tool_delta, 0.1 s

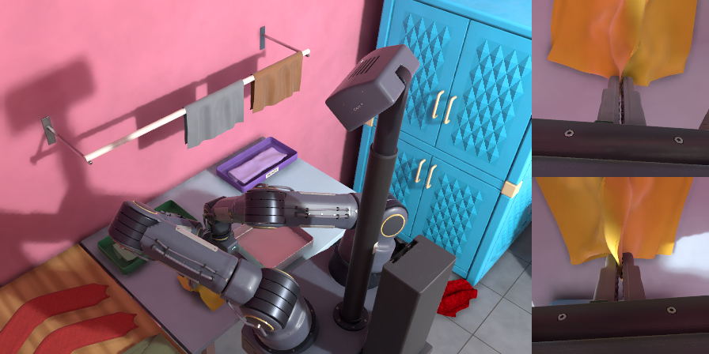R -117 1289 1104, 0 100 0, -74 0 67, 4. L -197 1288 1017, 0 100 0, 74 0 -67, 2. Base. Camera 1351, 1 65 76, 100 -2 0

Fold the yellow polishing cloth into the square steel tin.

R499500479501500501496 L501500479500500500498 B500500500
